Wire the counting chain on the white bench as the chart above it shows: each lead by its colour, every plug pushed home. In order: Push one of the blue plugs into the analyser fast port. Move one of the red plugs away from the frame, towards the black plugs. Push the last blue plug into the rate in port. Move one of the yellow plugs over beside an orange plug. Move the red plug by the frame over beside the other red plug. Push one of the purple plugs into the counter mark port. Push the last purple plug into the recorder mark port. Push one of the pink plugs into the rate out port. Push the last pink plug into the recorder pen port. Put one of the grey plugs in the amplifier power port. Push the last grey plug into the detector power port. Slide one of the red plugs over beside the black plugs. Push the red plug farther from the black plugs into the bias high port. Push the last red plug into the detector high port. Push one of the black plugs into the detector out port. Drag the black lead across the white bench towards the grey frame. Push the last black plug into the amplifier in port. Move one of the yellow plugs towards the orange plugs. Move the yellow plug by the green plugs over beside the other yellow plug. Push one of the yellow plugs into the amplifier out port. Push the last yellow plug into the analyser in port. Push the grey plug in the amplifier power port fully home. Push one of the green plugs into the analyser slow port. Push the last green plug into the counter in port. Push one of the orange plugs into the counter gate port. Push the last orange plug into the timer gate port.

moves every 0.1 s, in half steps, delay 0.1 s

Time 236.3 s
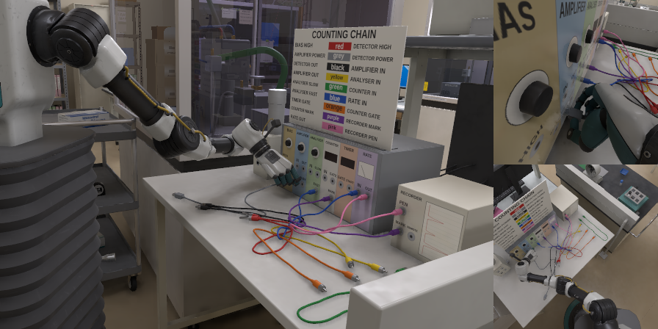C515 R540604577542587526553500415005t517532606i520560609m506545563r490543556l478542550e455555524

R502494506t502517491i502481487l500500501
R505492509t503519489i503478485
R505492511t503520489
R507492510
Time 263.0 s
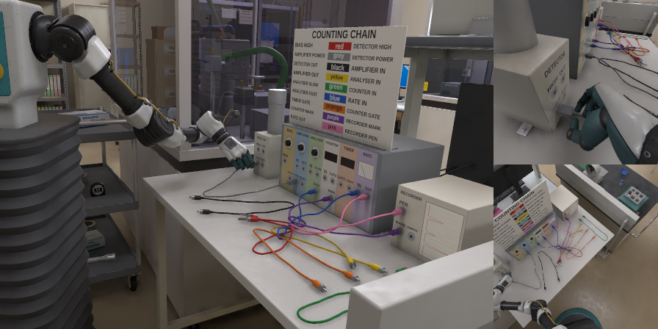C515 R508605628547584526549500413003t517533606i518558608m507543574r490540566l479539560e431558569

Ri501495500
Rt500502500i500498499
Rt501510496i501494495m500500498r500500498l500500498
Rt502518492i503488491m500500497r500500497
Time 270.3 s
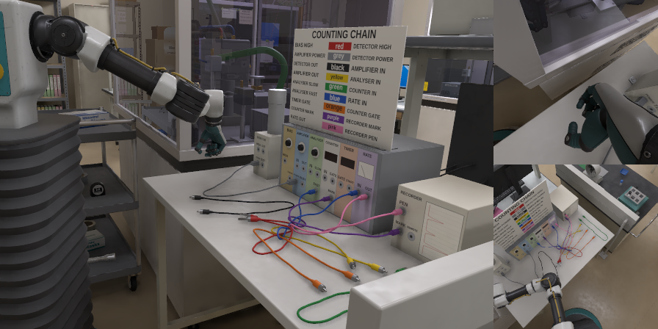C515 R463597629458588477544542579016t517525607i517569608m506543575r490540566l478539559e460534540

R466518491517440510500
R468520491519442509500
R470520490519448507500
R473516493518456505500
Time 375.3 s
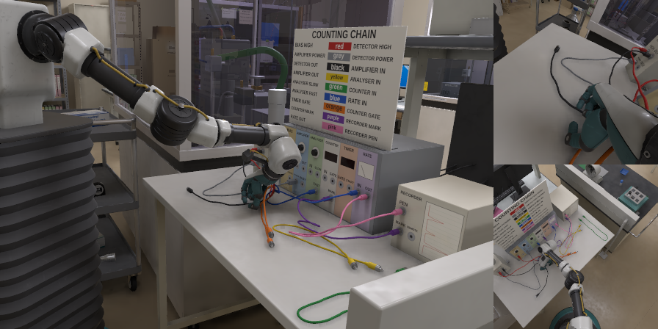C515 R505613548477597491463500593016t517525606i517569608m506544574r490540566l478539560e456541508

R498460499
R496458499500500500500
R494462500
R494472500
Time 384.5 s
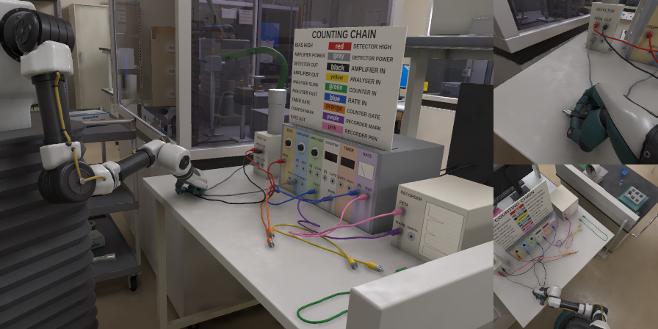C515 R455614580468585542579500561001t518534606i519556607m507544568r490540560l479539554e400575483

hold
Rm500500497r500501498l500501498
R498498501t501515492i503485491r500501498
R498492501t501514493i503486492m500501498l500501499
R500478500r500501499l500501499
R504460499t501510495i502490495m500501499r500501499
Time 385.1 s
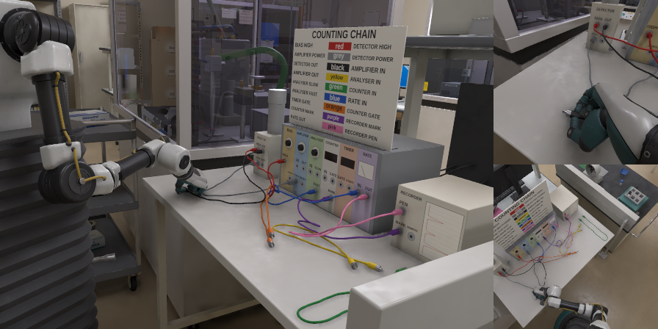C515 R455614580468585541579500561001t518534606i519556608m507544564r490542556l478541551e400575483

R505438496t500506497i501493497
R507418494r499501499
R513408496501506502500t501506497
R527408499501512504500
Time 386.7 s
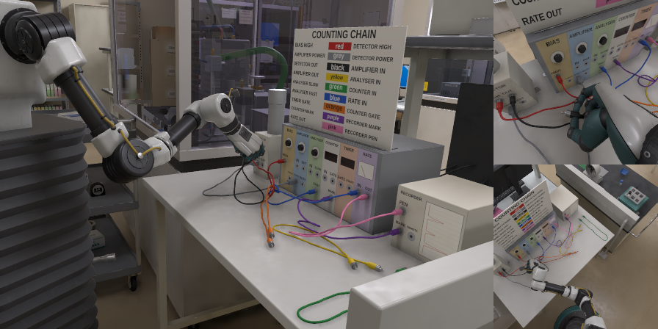C515 R507582579498579562592525471002t517534607i522556608m507545563r490543555l478542551e431565502

R577510486504560513500
R571516488504560513500
R561524488504556513500
R548526492503550512500
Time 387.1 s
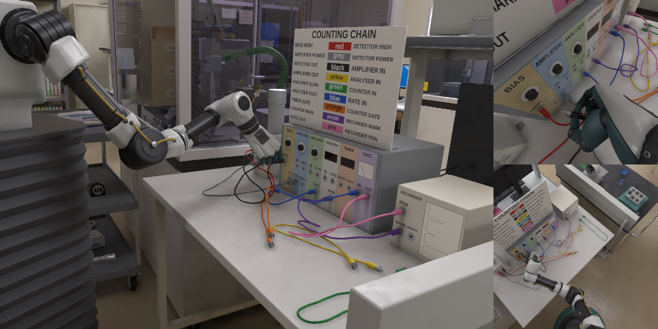C515 R525584576516577561570535437002t517534606i519556608m507545563r490543555l478542551e437560515

R534522494505540509500
R518514497504526505500
R508508498501516502500t502511494i502489494
Rt502507496i502492496
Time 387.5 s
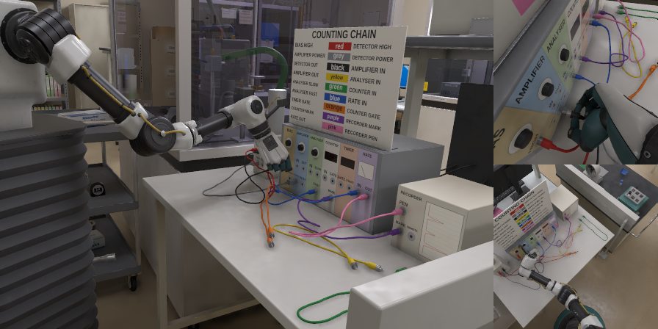C515 R533589575528577558547542422002t517534606i519556608m507545563r490543555l478542551e440555524

R498498499t501506497i501494497
Rt501506497
hold
hold
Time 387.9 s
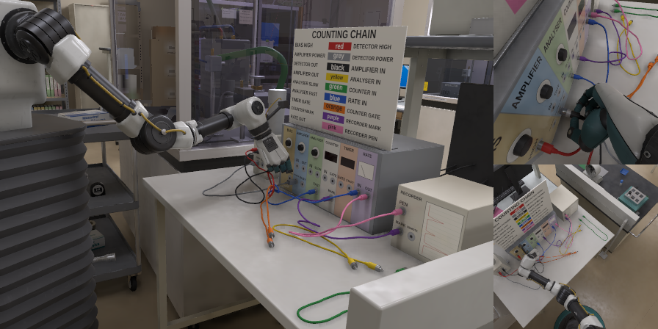C515 R534590575530577556544541420002t518534607i518557608m507545563r490543555l478542551e440555525

hold
hold
R497494497
hold
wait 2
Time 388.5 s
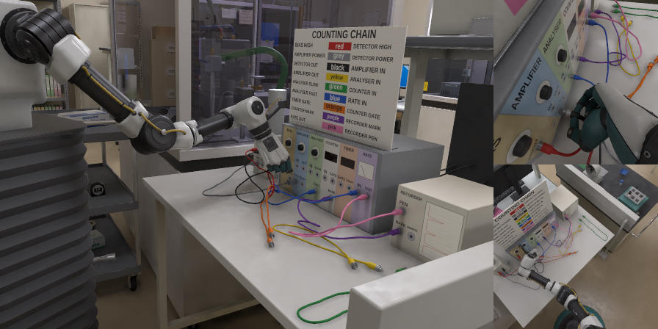C515 R534590574530577556544541420002t518534607i518557608m507545563r490543555l478542551e440555525

R507502504500498506500
R515506508497498511500
R518504511496498509500
R514500511t501507496i502492496
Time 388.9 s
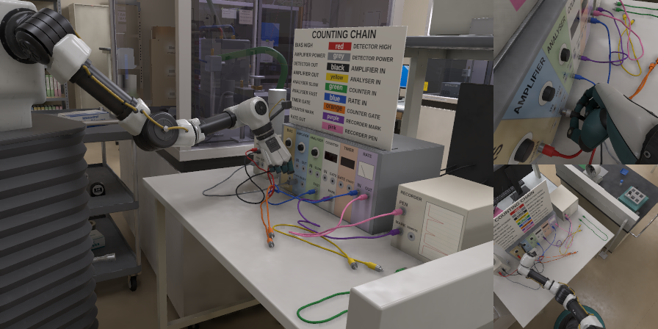C515 R536591575526579556543542420002t518534607i518557608m507545563r490543555l478542551e442552528

R508496506t500506497i501493497
R505494503
R502496501
R505494503t501506497
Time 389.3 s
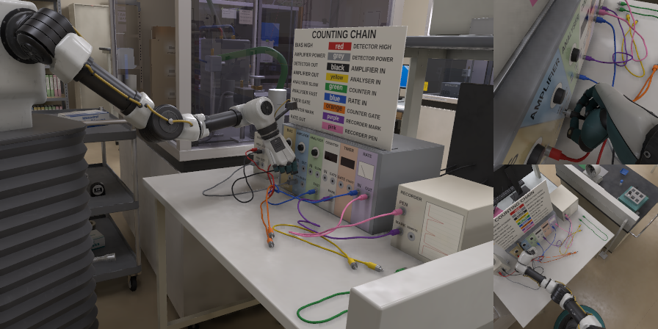C515 R538591577524580555543542420002t517534607i518557609m507545563r490543555l478542551e444548531

R503494503
R503494503
R504492505i502492496
R504492505t501508496i502491495
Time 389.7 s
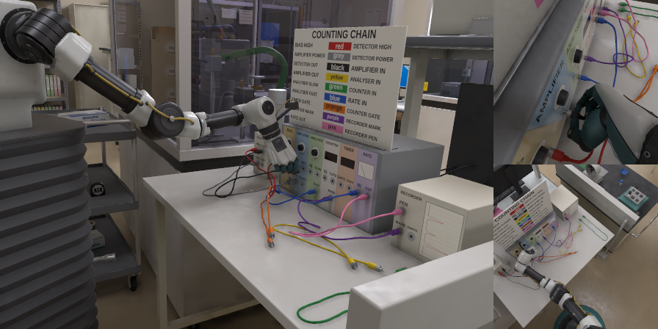C515 R539591577524580555543542420002t517534606i518557609m507545563r490543555l478542551e445547533

Rt501509496i502490494
Rt502510495i502489493
R501494504t502511494i502488493
Rt502512494i502487493
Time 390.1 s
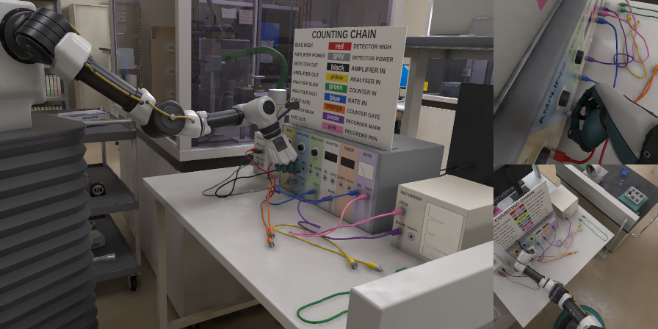C515 R540591577524580555543542420002t517534606i519557608m507545563r490543555l478542551e445546534

Rt502512494i500486492
hold
hold
hold
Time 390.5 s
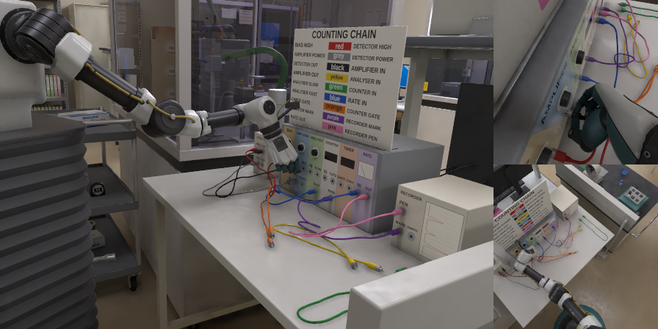C515 R540591578524580555543542420002t516534606i519557608m507545563r490543555l478542551e445545534

R501492504t504518490i504482488r500500501
R504492505t504520488i504480486
R504492507t505521488i505479486
R507490508r500501500
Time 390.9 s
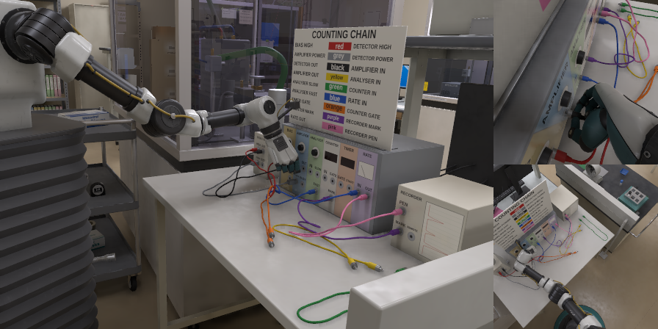C515 R540591578524580555543542420001t516534606i518557608m507545563r490543556l478542551e445545534

R507490510
R510490512
R510490514
R511488516
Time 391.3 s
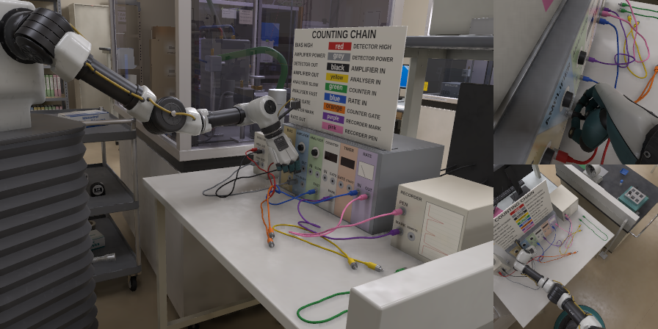C515 R541591578524580555542542420001t516535606i518557608m507545563r490543556l478542551e446543536

R508488514
R508488514
hold
R508488514
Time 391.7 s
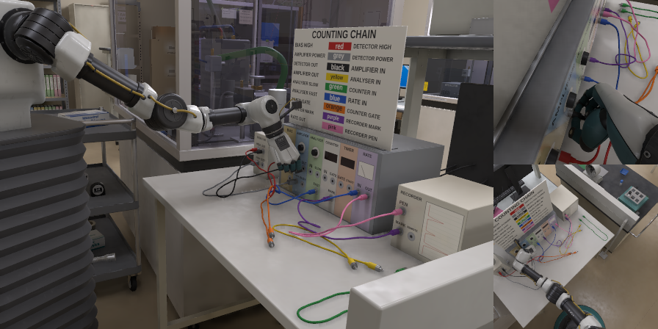C515 R542591579524580555542542420001t516535606i518557609m507545563r490543556l478542551e446541537

hold
hold
R502492506
R496496499502500499500t504516491i504483489
R495496497501500502500t501506497i501494497
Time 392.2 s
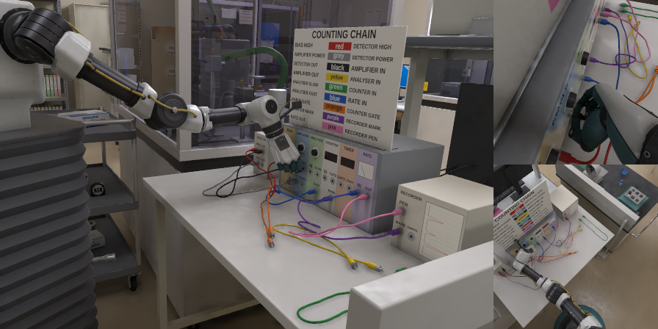C515 R542591579524580555542542420001t516535606i518557609m507545563r490543556l478542551e446542537

R496496499t499499500i500501500
Rt499497501i499503500
Rt499495501i499505500
Rt500491501i499509499m500499505r500498503l501498504
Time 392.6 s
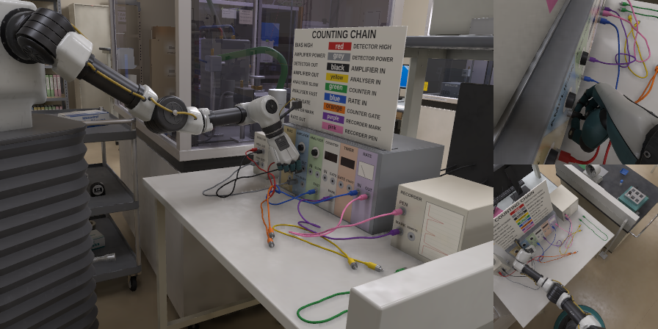C515 R541591579524580555542543420004t515533606i518559609m507545563r490543556l478542551e446543536

Rt501493500m500499506r500499503l500499503
Rt502499499i500504499m500500506r500498506l501498506
Rm500500506r500499503
Ri500499500m500499505r500500502l500500503
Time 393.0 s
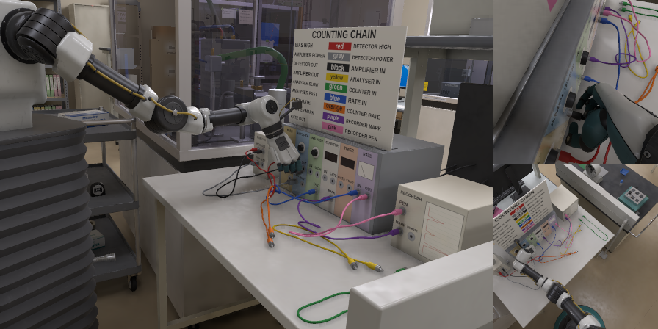C515 R541591579524580555542543420015t516525607i517567608m507544568r490542560l478540555e446543536

Rm500499504r500500502l500500502
hold
Rr500500502
Rr500500502l501500501
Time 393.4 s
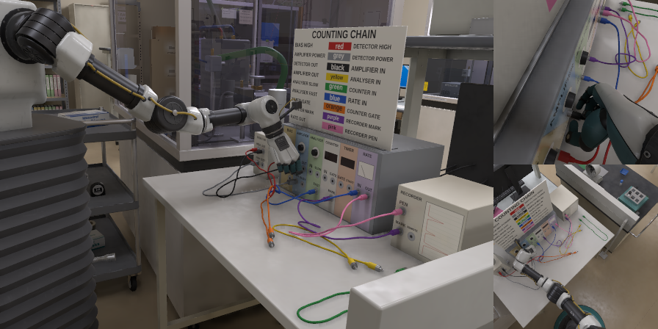C515 R541591579524580555542543420012t517528606i517566608m507543574r490541564l478539558e446543536

R496494499
R495492497r500499501
R493488492r500499501
R490484486
R483478478t500499500i500501500
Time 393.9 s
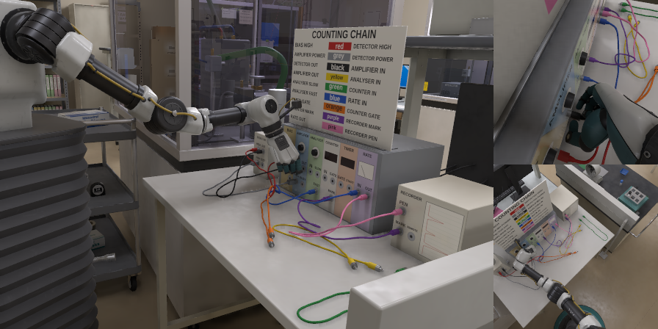C515 R541590578524580555542543420012t517528606i517566608m507543574r490540566l479539559e446544535

R475470472
R470466467
R466466468
R469470472
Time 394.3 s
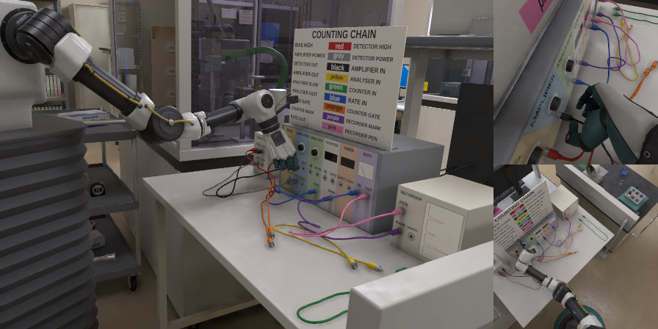C515 R537585573524580555542543420013t517527606i517567608m507543574r490540566l479539559e444550527

R475478480
R484484488
hold
hold
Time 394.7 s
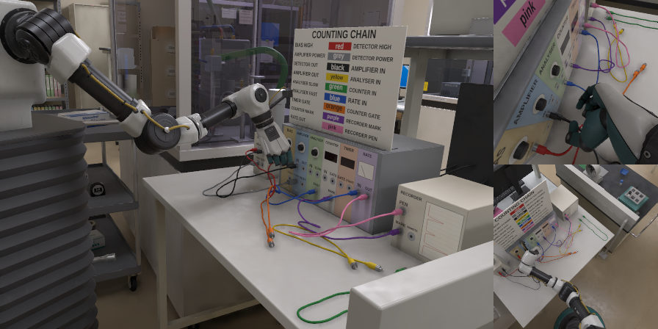C515 R532581569524580555542543420013t517527606i517567608m507543574r490540566l479539559e443553520

hold
B501499496
B505496485
B510491470
B515486456
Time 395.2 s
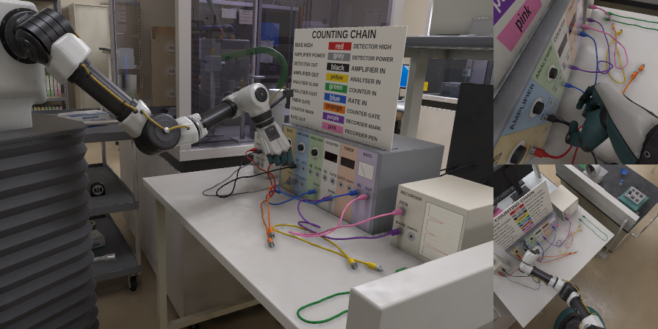C515 R533581565525580555540543419013t517527606i517567608m507543574r490540566l479539559e444553519

B519482443
B522479434
B523478429
B523478429
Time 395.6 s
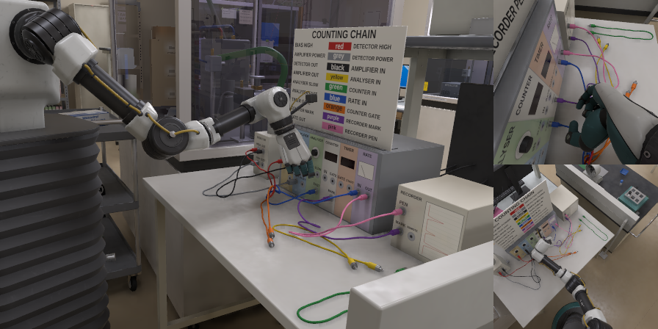C515 R548581537533580550527543414013t517527606i517567608m507543574r490540566l479539559e453553505

B522479432
B520481439
B516485450
B512489463
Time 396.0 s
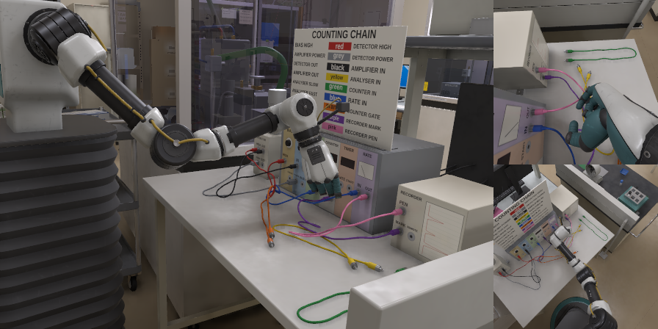C515 R560581499542580543509543410013t517527606i517567608m507543574r490540566l479539559e459553486

B507494479
hold
hold
hold
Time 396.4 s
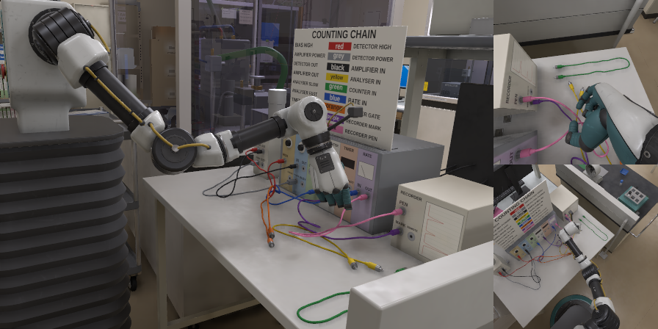C515 R561581484545580540503543410013t517527606i517567608m507543574r490540566l479539559e460553479

hold
hold
hold
hold
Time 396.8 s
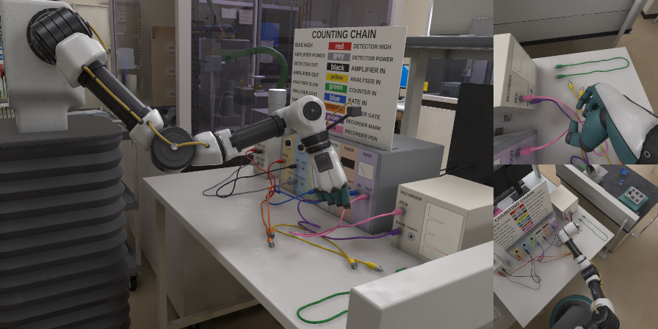C515 R561581485545580539503543410013t517527606i517567608m507543574r490540566l479539559e460553480

hold
hold
hold
R497496497498494501500t500498500i500501500
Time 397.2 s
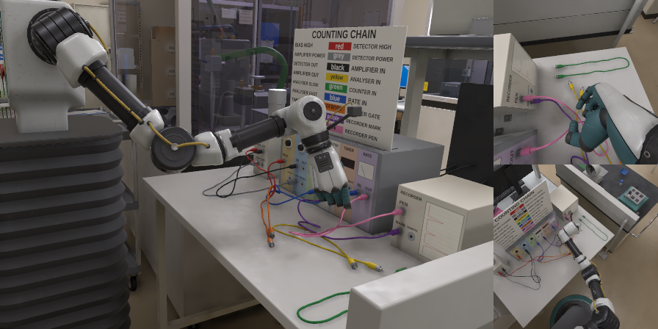C515 R561581485545580539503543410013t517527606i517567608m507543574r490540566l479539559e460553480

R498498492494486502500
R496498487488476501500
R495498483482466503500
R495498476478456504500
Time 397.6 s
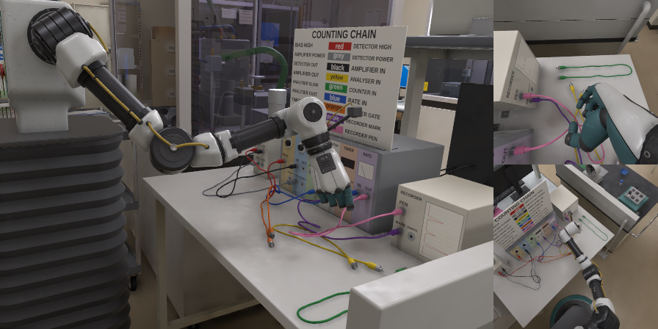C515 R561582483539583540513538408015t517525606i517568608m507543574r490540566l479539559e460553478

R496500472474450505500
R495502470473446506500
R494500471472446504500
R494502473472448504500
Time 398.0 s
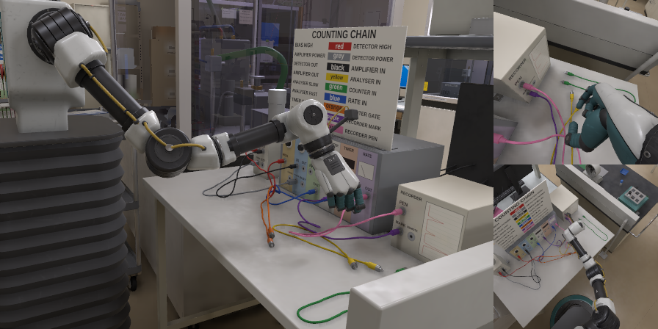C515 R560583477522591535544523413016t517525606i517568608m507543574r490540566l479539559e459553473

R494502473472448504500
R494502473472446504500
R492502471470446505500
R492502473470448505500
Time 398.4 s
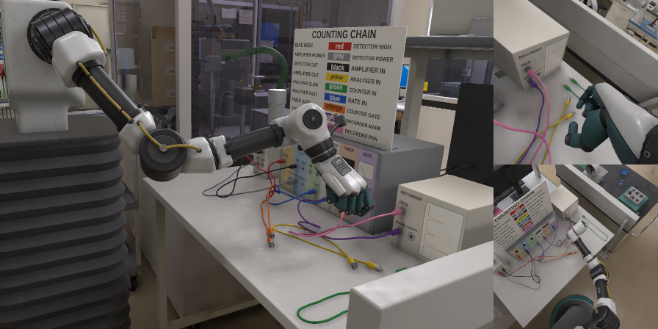C515 R558584471508597522573509432016t517525606i517568608m507543574r490540566l479539559e457553467

R494500473470448505500
R495500474470448505500
R494500473470448505500
R495502474468448505500
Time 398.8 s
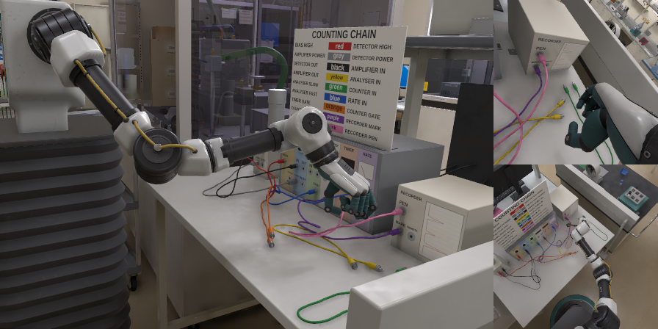C515 R557585464500600502593501462016t517525606i517568608m507543574r490540566l479539559e456552462

R495500474470450503500
R496500478471454502500
R494500481476462503500
R496498487482472501500
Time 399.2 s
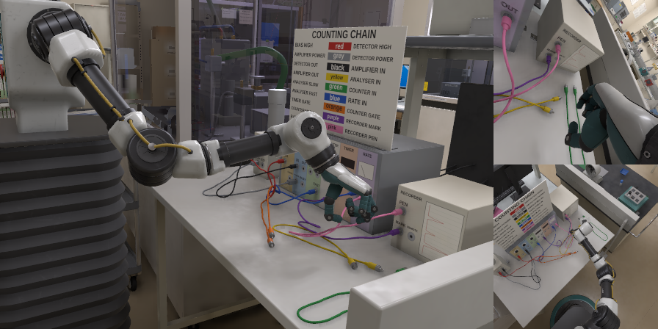C515 R557586458500598481600499496016t517525606i517568608m507543574r490540566l479539559e454551457

R496498493490482501500
R497496497496490499500
hold
hold
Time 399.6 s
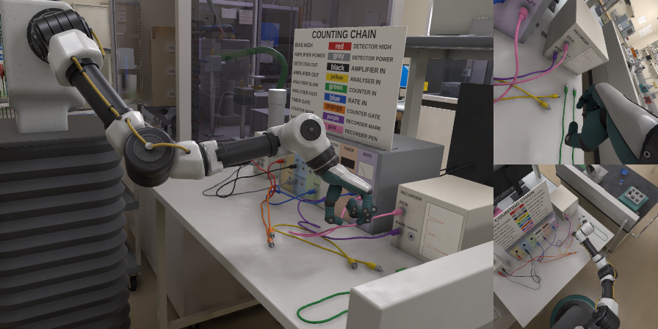C515 R557586456502597475600500507016t517525606i517568608m507543574r490540566l479539559e453551455

hold
R506502513
R516510527498500501500
R522524539498498501500
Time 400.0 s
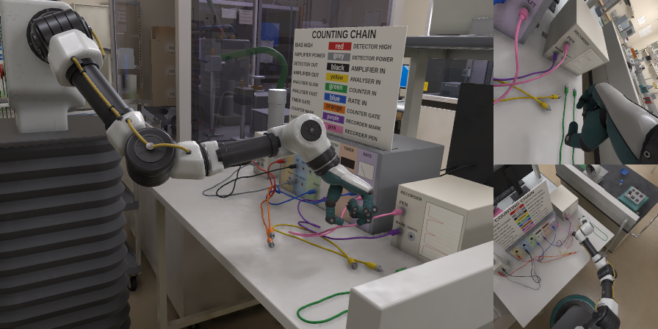C515 R558587458502597475600500507016t517525606i517568608m507543574r490540566l479539559e453551456

R522538539500496500500
R514556527500498500500
R503570512
R496576501
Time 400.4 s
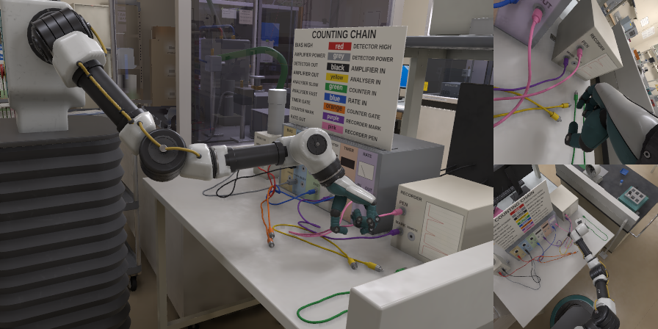C515 R562597464502597474600501509016t517525606i517568608m507543574r490540566l479539559e457553467

R496572499
R496558501
R496542501
R496526501
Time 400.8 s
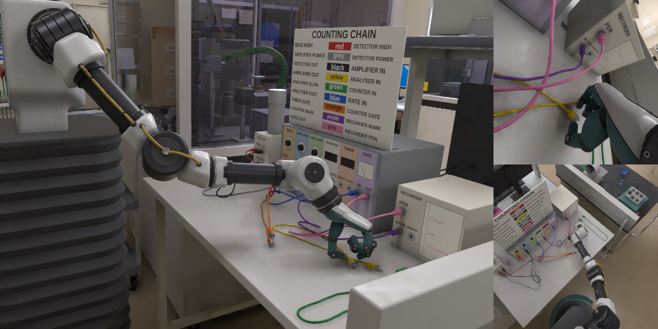C515 R562611464502597474600501509016t517525606i517568608m507543574r490540566l479539559e457555473

R496516501
R498506501
hold
hold
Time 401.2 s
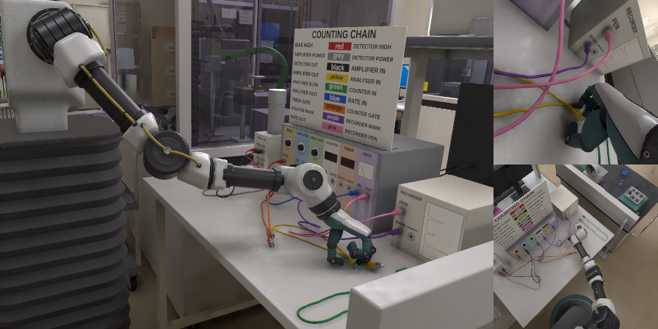C515 R562614464503597474600499509015t517525606i517568607m507543574r490540566l479539559e458555474

Rt500505500i500496501
hold
Ri500496500
Ri501495500
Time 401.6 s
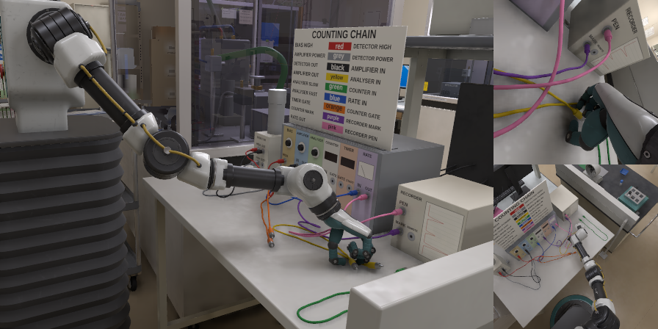C515 R562614464503597474600499509010t517529606i517565608m507543574r490540566l479539559e458555474

Rt501502500
Ri500495500
Rt500503500i500495500
Rt500503500i501495500
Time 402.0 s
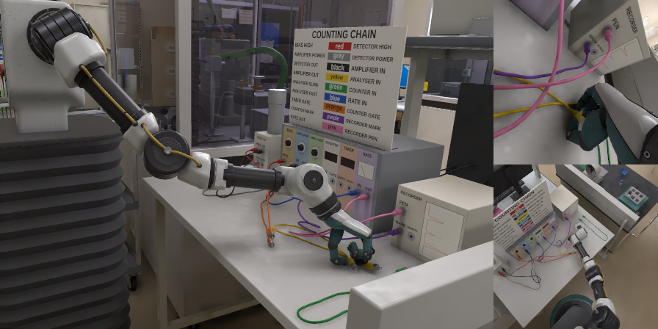C515 R562614464503597474600499509006t518532606i518561608m507543574r490540566l479539559e458555475

Rt500503500i501495500
Rt500499500i500499500
Rt500505497i501494497m500500499r500500499l500500499
Rt501512493i502488493m500500497r500500497l500500497
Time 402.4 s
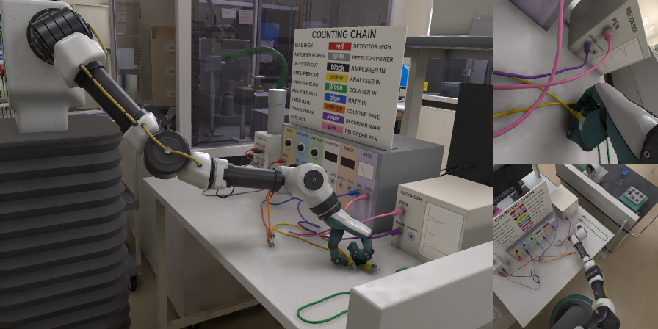C515 R562614464503597474600499509004t518532607i518559608m507543574r490540566l479539559e458555475

Rt502516491i503485491
R494500500m500500497r500500497
Rt502514493i503485492m500500497r500500497l501501498
R494500500m500500497l501501498
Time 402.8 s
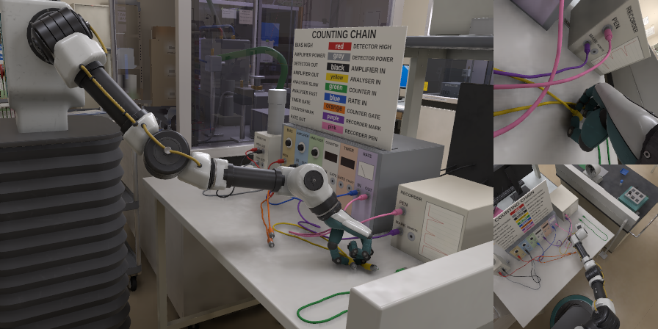C515 R562614464503597474600500509000t518535605i519558607m507543570r490540562l479539556e458555475

Rm500500497r500500497l501501498
Rt502514492i503484491m500500497l500500498
Rm500500497r500501497l500500498
hold
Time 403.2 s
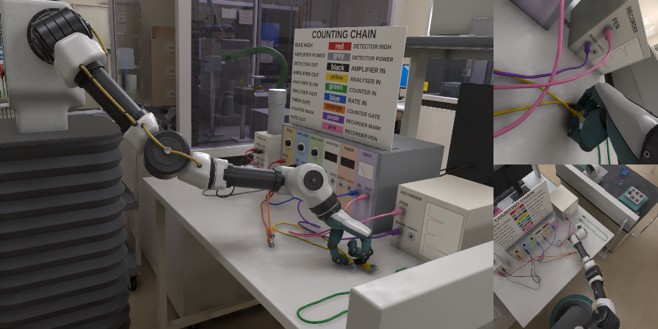C515 R562614464503597474600500509000t518535605i518558608m507543566r490540559l479540554e458555474

Rm500501498r500501498l500501498
R493496498
R496492499
R496484499501502502500m500501498r500501499l500501499
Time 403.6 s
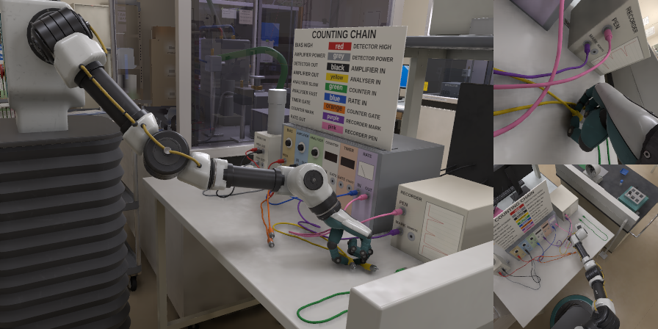C515 R562614464503597474600500509001t518535605i518558608m507544564r490541557l478541551e458555474

R494474500501506504500t501513493i503486492
R490466501501514510500t501509496i502490495
R486466502503524516500t500506497i501492496r499501499
R482468503504536522500
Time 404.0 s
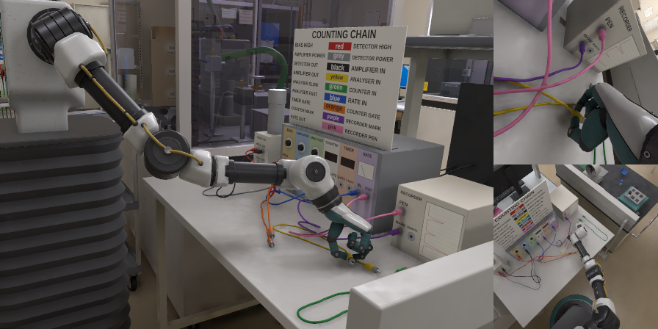C515 R561610464496597475600505502001t518535605i518558608m507545562r490542556l478542551e458554474

R474474503503546526500t501507497
R470474505501552527500t501508497i502491496r500501500
R466474506501554527500t501510496i502490495
R464478504502556522500t501511495i502488494
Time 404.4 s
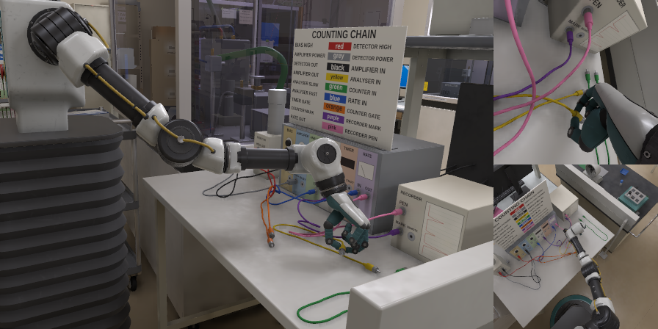C515 R555605465473595483593522471002t518534606i519558608m507545562r490543556l478542551e464549480

R461482503499558517500t502513493i503487492
R461490501494560508500t502514492i503486491
R463498502490560501500t502516491i503484490
R463506502486558496500
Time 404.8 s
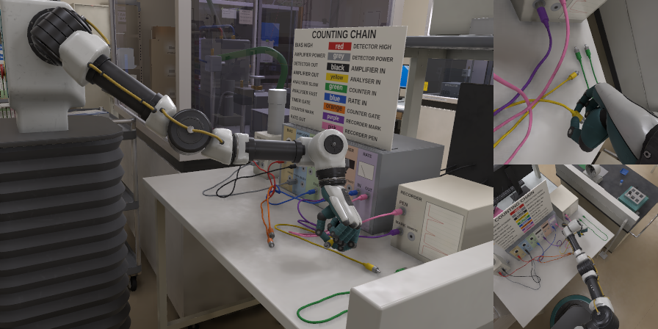C515 R548603466460592496571529436001t517535606i518557608m507545562r490543556l478542551e469544485

R466510504483556492500
R466514506480556487500t502512495i501488493
R467516508477554486500t502507498i500492496
R466514506477548486500t502507497
